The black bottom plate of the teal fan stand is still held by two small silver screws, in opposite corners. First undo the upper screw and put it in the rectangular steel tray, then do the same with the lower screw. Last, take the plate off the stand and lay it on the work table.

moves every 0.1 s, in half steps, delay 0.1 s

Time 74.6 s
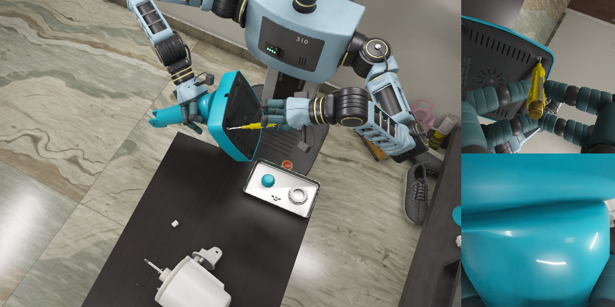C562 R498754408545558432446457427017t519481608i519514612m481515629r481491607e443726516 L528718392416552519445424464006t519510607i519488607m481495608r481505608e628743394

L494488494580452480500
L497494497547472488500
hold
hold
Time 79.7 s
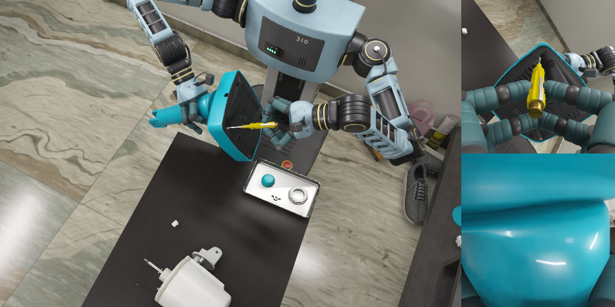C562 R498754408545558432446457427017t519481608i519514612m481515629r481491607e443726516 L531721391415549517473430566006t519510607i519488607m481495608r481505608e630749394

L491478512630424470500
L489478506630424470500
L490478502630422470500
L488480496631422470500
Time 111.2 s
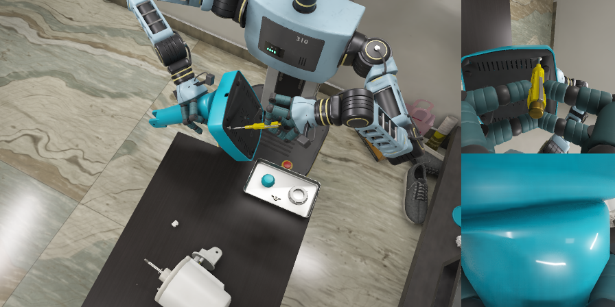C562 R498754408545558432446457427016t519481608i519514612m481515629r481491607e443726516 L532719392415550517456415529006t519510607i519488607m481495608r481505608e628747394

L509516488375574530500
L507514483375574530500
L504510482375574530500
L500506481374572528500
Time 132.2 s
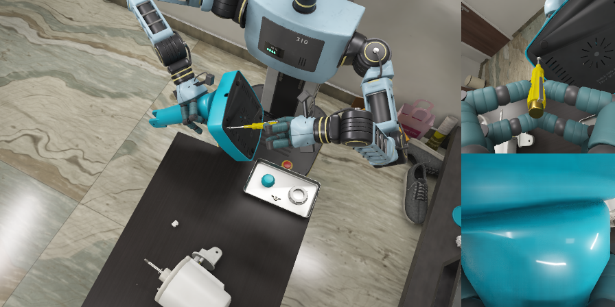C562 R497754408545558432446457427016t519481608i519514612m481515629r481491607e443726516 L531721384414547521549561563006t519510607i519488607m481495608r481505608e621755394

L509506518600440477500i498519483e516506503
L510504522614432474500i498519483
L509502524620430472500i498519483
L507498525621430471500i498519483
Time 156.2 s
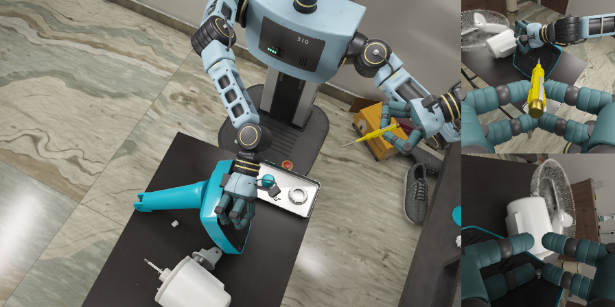C562 R513745332478547415456417466006t519489609i519511610m481511609r481489609e500716452 L592703373414547480475494597006t519510607i519488607m481495608r481505608e657747407

Li498519483
Li498519483
Li498519483
Li498519483
Li498519483
R497498503 Li498519483
R495498504 Li498519483
R493500505 Li498519483
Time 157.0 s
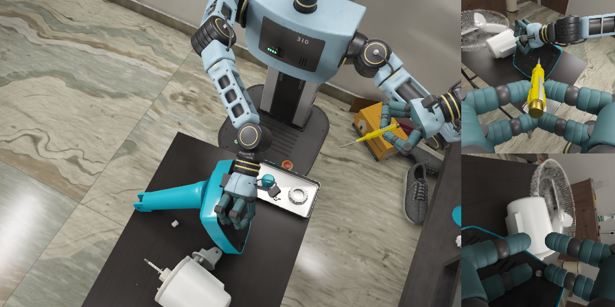C562 R513745332478547415456417466011t519486609i519514610m481514609r481486610e500716452 L592703373414547480475494597006t519510607i519488607m481495608r481505608e657747407

R493502505 Li498519483
Li498519483
Li498519483
Li498519483
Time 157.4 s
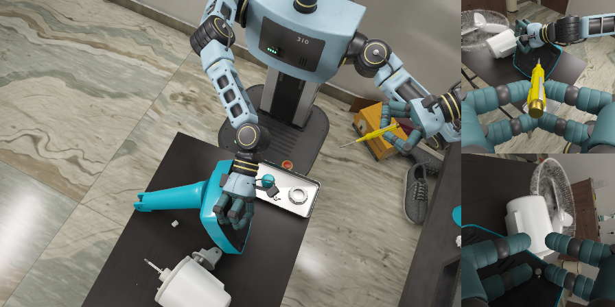C562 R513745332478547415456417466011t519486609i519514610m481514609r481486610e500716452 L592703373414547480475494597006t519510607i519488607m481495608r481505608e657747407

Li498519483
Li498519483
Li498519483
Li498519483
R497498503 Li498519483
R495500504r500500499 Li498519483
Li498519483
Li498519483
Rm500500501 Li498519483
Li498519483
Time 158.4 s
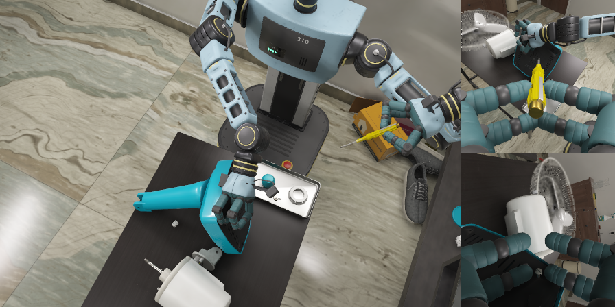C562 R512746332478547415456417466011t519486609i519514610m481514609r481486609e499716452 L592703373414547480475494597006t519510607i519488607m481495608r481505608e657747407

Li498519483
Li498519483
Rt500501499i500498499m500499500 Li498519483
Rm500498499r500501499 Li498519483
Rt500501499 Li498519483
Rr500501500 Li498519483
Rt500501500i500499499r500501500 Li498519483
Li498519483
Li498519483
Ri500499500r500501500 Li498519483
Li498519483
Rm500499500 Li498519483
Li498519483
Rt500501500r500501500 Li498519483
Li498519483
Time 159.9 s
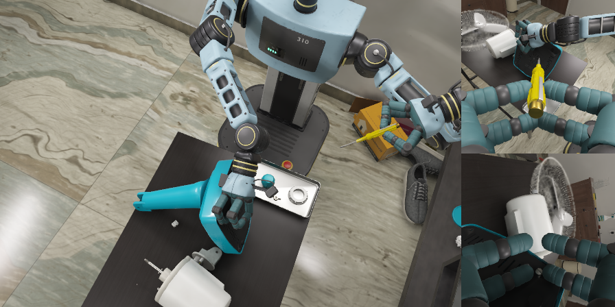C562 R512746332478547415456417466007t519488608i519511608m481512609r481487608e499716452 L592703373414547480475494597006t519510607i519488607m481495608r481505608e657747407

Li498519483
Ri500499500m500499500r500501500 Li498519483
Li498519483
Rr500501499 Li498519483
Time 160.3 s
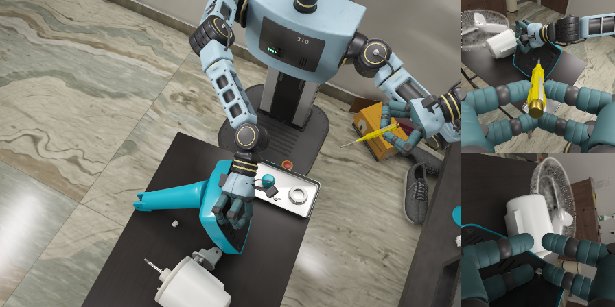C562 R512746332478547415456417466006t519489608i519511608m481512609r481488609e499716452 L592703373414547480475494597006t519510607i519488607m481495608r481505608e657747407

Rm500499499 Li498519483
Rt500500501i500501501m500499501r500501501 Li498519483
Rr500501501 Li498519483
R499498504 Li498519483
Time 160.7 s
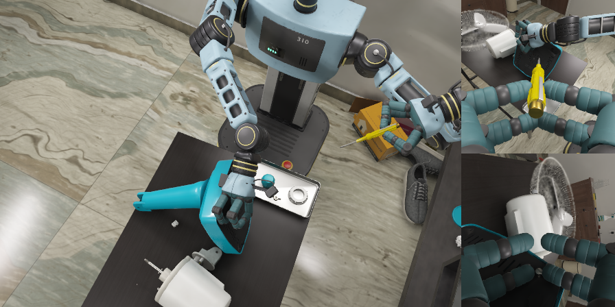C562 R512746332478547415456417466005t519489609i519510609m481512609r481488609e499716452 L592703373414547480475494597006t519510607i519488607m481495608r481505608e657747407

Rm500499500 Li498519483
Rr500501500 Li498519483
Li498519483
Rm500498499r500501500 Li498519483
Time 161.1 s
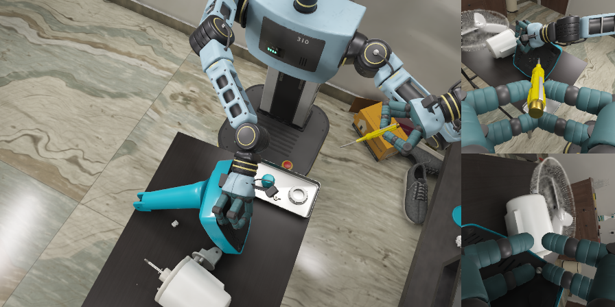C562 R512745332478547415456417466006t519489609i519511609m481512610r481489609e499716452 L592703373414547480475494597006t519510607i519488607m481495608r481505608e657747407

Li498519483
Li498519483
Li498519483
Rm500499498 Li498519483
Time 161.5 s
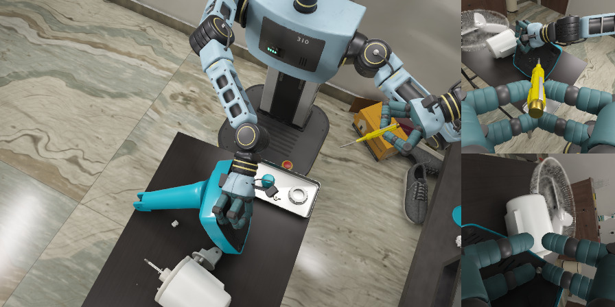C562 R512745332478547415456417466006t519489609i519511609m481511610r481489610e499716452 L592703373414547480475494597006t519510607i519488607m481495608r481505608e657747407

Rr500501499 Li498519483
Li498519483
Li498519483
Li498519483
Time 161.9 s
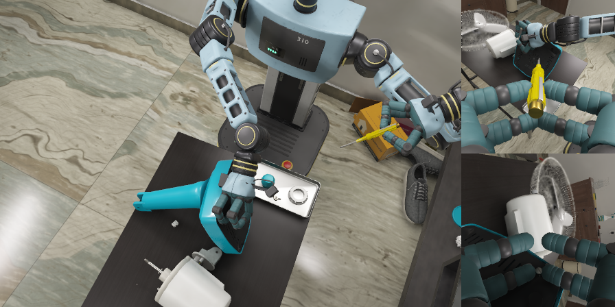C562 R512745332478547415456417466006t519489609i519511609m481511609r481489609e499716452 L592703373414547480475494597006t519510607i519488607m481495608r481505608e657747407

R501498502 Li498519483
Li498519483
R503496503 Li498519483
R503496503m500499500r500500499 Li498519483
R503496503r500499500 Li498519483
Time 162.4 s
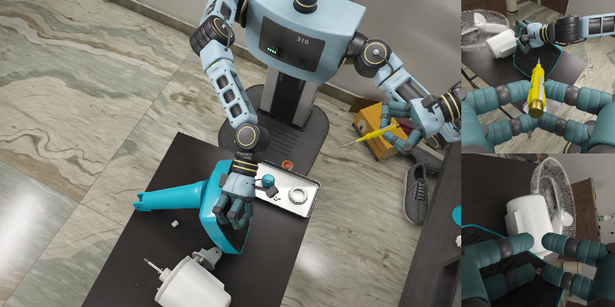C562 R512745332478547415456417466006t519489609i519511609m481511608r481490609e500716452 L592703373414547480475494597006t519510607i519488607m481495608r481505608e657747407

Li498519483
Li498519483
Rm500499500r500501500 Li498519483
Rr500501500 Li498519483
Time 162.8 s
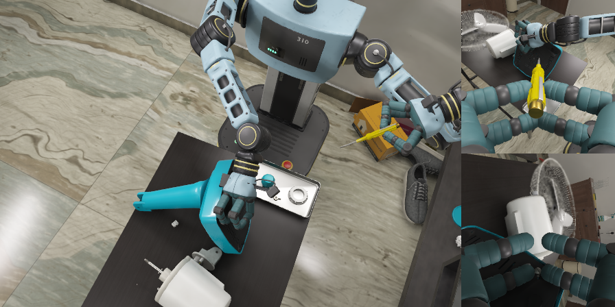C562 R513745332478547415456417466006t519489609i519511609m481510609r481488609e500716452 L592703373414547480475494597006t519510607i519488607m481495608r481505608e657747407

Li498519483
R501498504 Li498519483
R505496502 Li498519483
R514492503 Li498519483
R523486505m500500501 Li498519483
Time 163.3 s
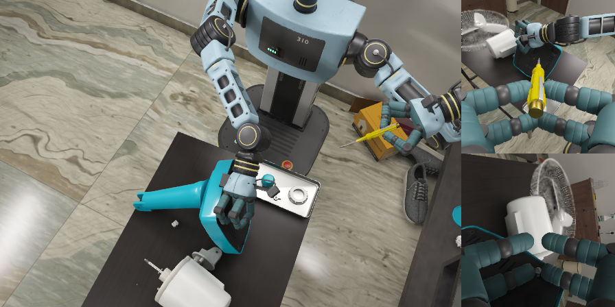C562 R513745332478547415456417466006t519489609i519511609m481510609r481489609e500716452 L592703373414547480475494597006t519510607i519488607m481495608r481505608e657747407

R532480512502500499500 Li498519483
R545480524507498495500 Li498519483
R553484536511494490500m500500499 Li498519483
R561494544519492482500m500500499 Li498519483
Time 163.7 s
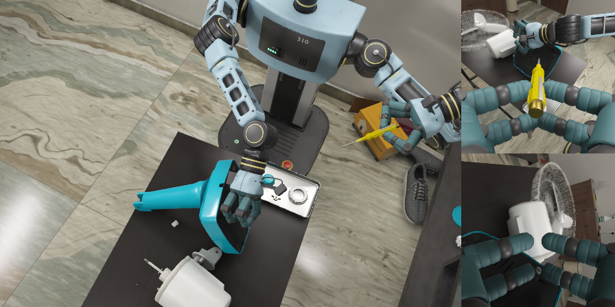C562 R518743333478548415456418465006t519489609i519511609m481511610r481489609e503715452 L592703373414547480475494597006t519510607i519488607m481495608r481505608e657747407

R563504550526488478500 Li498519483
R563512552529486475500 Li498519483
R563516552531486474500 Li498519483
R561518552532486471500 Li498519483
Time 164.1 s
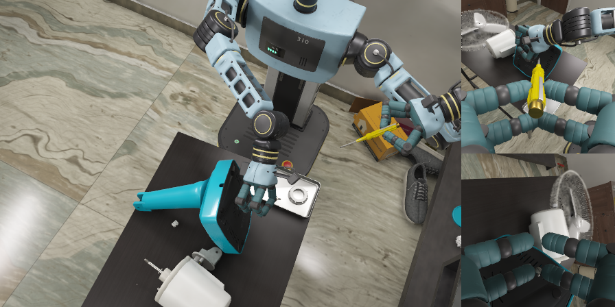C562 R528743340488560421450427453006t519489609i519511609m481511609r481489609e501712453 L592703373414547480475494597006t519510607i519488607m481495608r481505608e657747407

R561522552532486471500 Li498519483
R558524554532484471500 Li498519483
R556528556533484473500 Li498519483
R551532560535484473500r500501499 Li498519483
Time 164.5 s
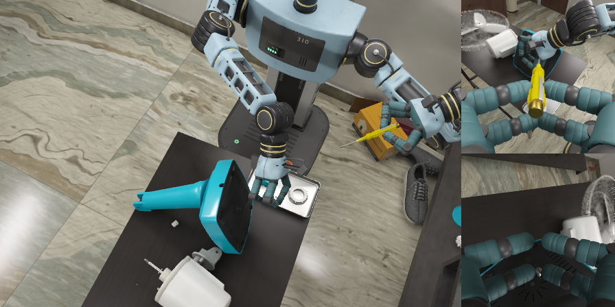C562 R538747348503573432444445438006t519489609i519511609m481511609r481489609e500713453 L592703373414547480475494597006t519510607i519488607m481495608r481505608e657747407

R549538565535486473500 Li498519483
R545546571534486471500 Li498519483
R542552574532486471500 Li498519483
R539554578532486471500 Li498519483
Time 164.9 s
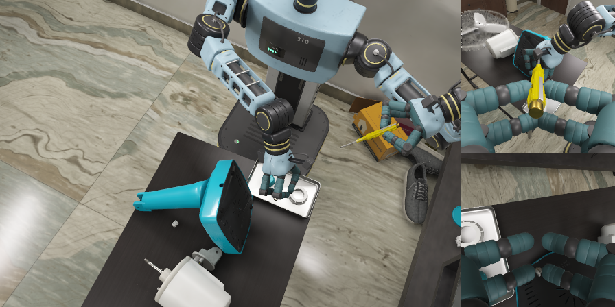C562 R547753358520582447443465425006t519489609i519511609m481511609r481489609e496715453 L592703373414547480475494597006t519510607i519488607m481495608r481505608e657747407

R537558578533486473500 Li498519483
R536566576531486474500e466536500 Li498519483
R531572569530486477500 Li498519483
R522576549521490482500m500499499r500501500 Li498519483
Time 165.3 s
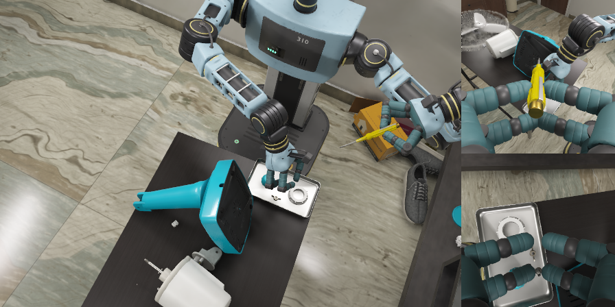C562 R553762370536586463446487417006t519489609i519511609m481511609r481489609e490720453 L592703373414547480475494597006t519510607i519488607m481495608r481505608e657747407

R513572531513494489500 Li498519483
R506562517r500500501 Li498519483
R501550508 Li498519483
R500532506 Li498519483
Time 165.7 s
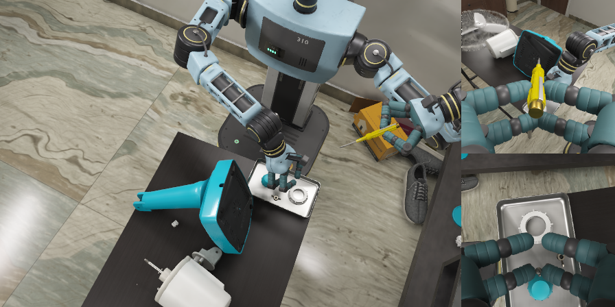C562 R556774376544586473449499414006t519489609i519511609m481511609r481489609e486726453 L592703373414547480475494597006t519510607i519488607m481495608r481505608e657747407

Li498519483
Li498519483
Rr500500499 Li498519483
Rm500500501 Li498519483
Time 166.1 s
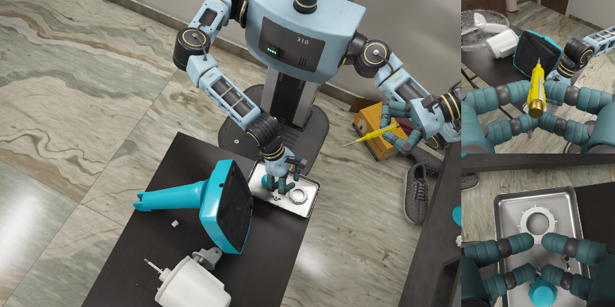C562 R557778377544586473449500414006t519489609i519511609m481511609r481489610e486728453 L592703373414547480475494597006t519510607i519488607m481495608r481505608e657747407

Li498519483
Li498519483
Li498519483
Li498519483
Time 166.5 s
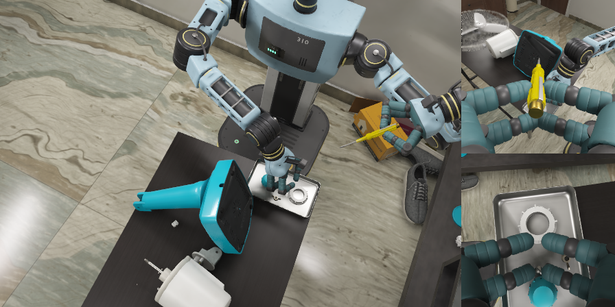C562 R557778377544586473449500414006t519489609i519511609m481511609r481489609e486728453 L592703373414547480475494597006t519510607i519488607m481495608r481505608e657747407

Li498519483
Li498519483
Li498519483
Li498519483
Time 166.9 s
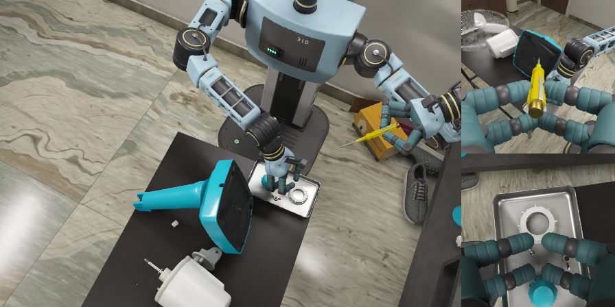C562 R557778377544586473449499414006t519489609i519511609m481511609r481489609e486728453 L592703373414547480475494597006t519510607i519488607m481495608r481505608e657747407

Li498519483
Li498519483
Li498519483
Li498519483
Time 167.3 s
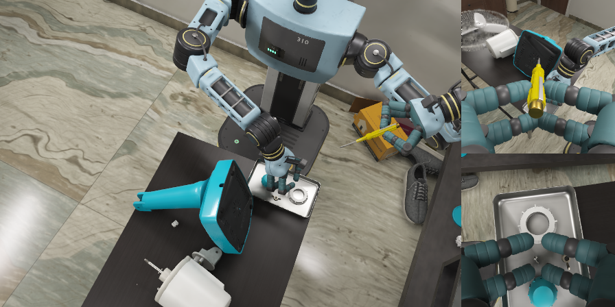C562 R557778377544586473449499414006t519489609i519511609m481511609r481489609e486728453 L592703373414547480475494597006t519510607i519488607m481495608r481505608e657747407

Li498519483
Li498519483
Li498519483
Li498519483
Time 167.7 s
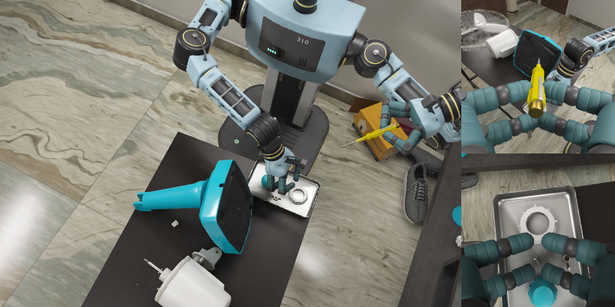C562 R557778377544586473449499414006t519489609i519511609m481511609r481489609e486728453 L592703373414547480475494597006t519510607i519488607m481495608r481505608e657747407

Li498519483
Li498519483
Li498519483
Li498519483
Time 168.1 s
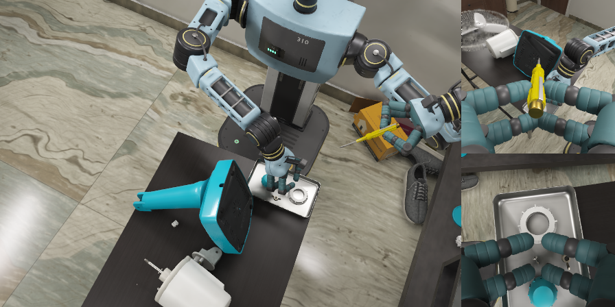C562 R557778377544586473449499414006t519489609i519511609m481511609r481489609e486728453 L592703373414547480475494597006t519510607i519488607m481495608r481505608e657747407

Li498519483
R496492508t500492500i500508500m500509500r500492500 Li498519483
R490472520496500499500t500483503i500517503m500517503r500483503 Li497519483
R482450538490500502500t500473514i500529518m500529517r500471518 Li497519483
R467428556484500502500t500469521i500531521m500531521r500469521 Li497519483
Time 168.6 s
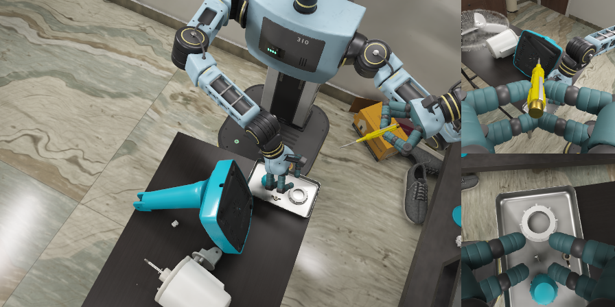C562 R556776378544585472449499414027t519477612i519521611m481521612r481479611e485727453 L592703373414547480475494597006t519510607i519488607m481495608r481505608e657747407

R450416567478500504500m500523516 Li497519483
R428420571475498502500i500514507m500514507r500486507 Li497519483
R407430567472498504500 Li497519483
R390444561472498504500e401478602 Li497519483
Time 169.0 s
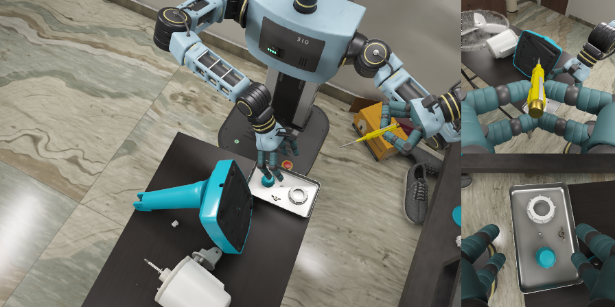C562 R548764387543582462449487415082t519450631i519549631m481548631r481452630e473719462 L592703373414547480475494597006t519510607i519488607m481495608r481505608e657747407

R380454556472500504500 Li497519483
R373460550472500504500 Li497519483
R371466542470498505500 Li497519483
R366470525470498505500 Li497519483
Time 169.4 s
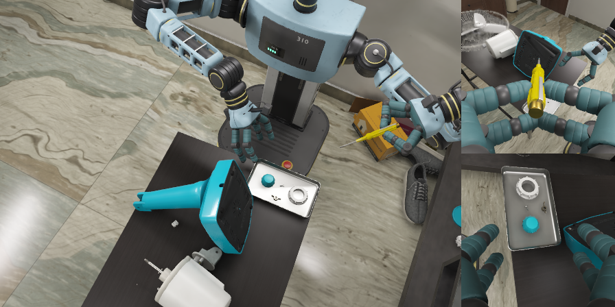C562 R529756395541575449449472418084t519450631i519550631m481550631r481450631e457717479 L592703373414547480475494597006t519510607i519488607m481495608r481505608e657747407

R366476506470498505500 Li497519483
R365482480472500504500 Li497519483
R369488460472500506500e475536547 Li497519483
R372494446474502505500e484532527 Li497519483
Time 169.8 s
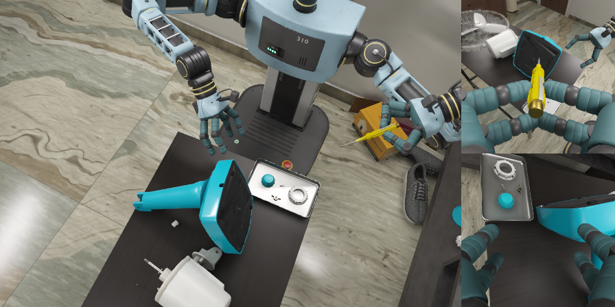C562 R508752395541567438451458423084t519450631i519550631m481550631r481450631e448723494 L592702373414547480475494597006t519510607i519488607m481495608r481505608e658747407

R377498436474502505500e491530510 Li497519483
R381502428474502505500 Li497519483
R391508422474500505500 Li497519483
R420518414478500504500 Li497519483
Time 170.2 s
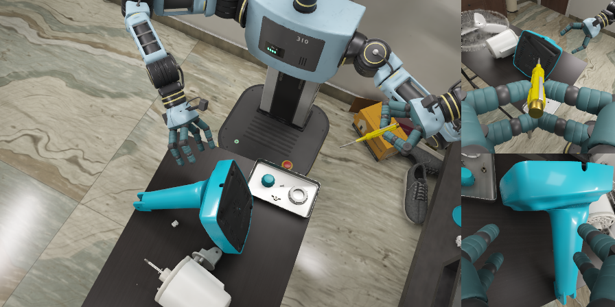C562 R489751384539559429452447430084t519450631i519550631m481550631r481450631e445729497 L592703373414547480475495597006t519510607i519488607m481495608r481505608e658747407

R452532413484500502500 Li497519483
R487536422490502502500 Li497519483
R505536439 Li497519483
R512522462 Li497519483
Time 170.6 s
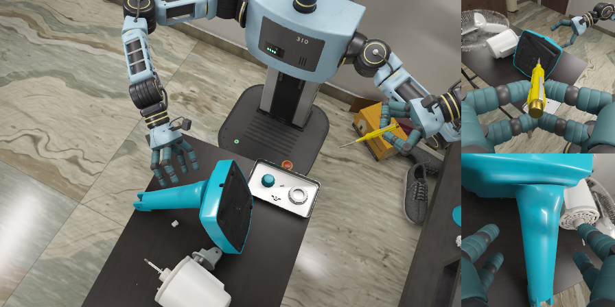C562 R481756371539553425453441434084t519450631i519550631m481550631r481450631e447734489 L592703373414547480475495597006t519510607i519488607m481495608r481505608e658747407

Li497519483
Li497519483
R503500501 Li497519483
Li497519483
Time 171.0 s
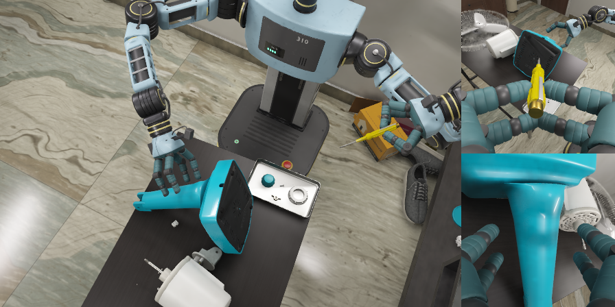C562 R482758367538553424453440435084t519450631i519550631m481550631r481450631e449735485 L592703373414547480475495597006t519510607i519488607m481495608r481505608e658747407

Li497519483
R504504494 Li497519483
R514518474 Li497519483
R525534451 Li497519483
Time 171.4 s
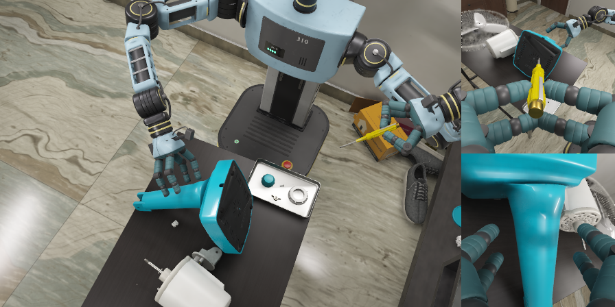C562 R483759367538553424453440435084t519450631i519550631m481550631r481450631e449735485 L592702373414547480475495597006t519510607i519488607m481495608r481505608e658747407

R535546437 Li497519483
R535548432 Li497519483
R531542440 Li497519483
R527534452 Li497519483
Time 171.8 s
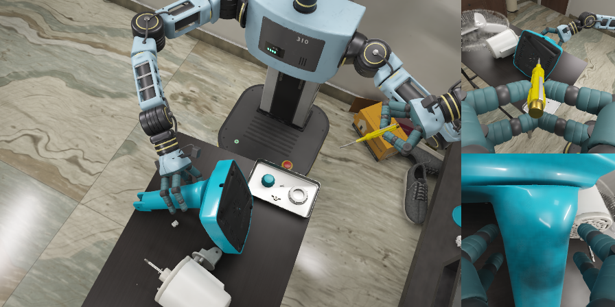C562 R487765357538553424453441435084t519450631i519550631m481550631r481450631e454738476 L592703373414547480475494597006t519510607i519488607m481495608r481505608e658747407

R523526462 Li497519483
R516518473 Li497519483
R509512484 Li497519483
Li497519483
